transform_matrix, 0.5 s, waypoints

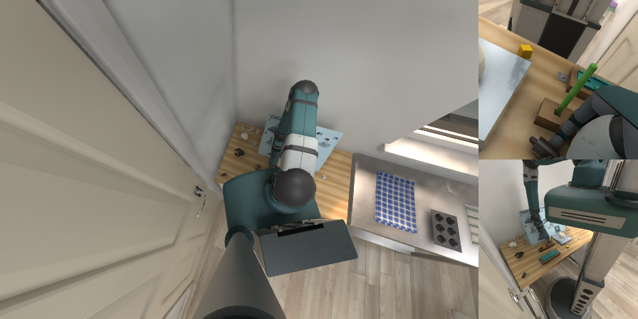R 298 -134 16, -9 -21 -97, -75 66 -7, 5, tips 15 33 125, 15 62 125, 6 44 74. Base. Camera -5 164 1027, 36 -6 -93, -17 -98 0
matrix: -0.658 -0.748 -0.089 0.298 -0.721 0.660 -0.211 -0.134 0.217 -0.075 -0.973 0.016; gripper: 0.005; thumb: 0.015 0.033 0.125; index: 0.015 0.062 0.125; middle: 0.006 0.044 0.074
base: 0.000 0.000 0.000

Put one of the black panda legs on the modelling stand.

matrix: -0.658 -0.748 -0.087 0.299 -0.721 0.659 -0.214 -0.133 0.217 -0.078 -0.973 0.023; gripper: 0.000; thumb: 0.016 0.040 0.122; index: 0.016 0.053 0.123; middle: 0.006 0.044 0.069
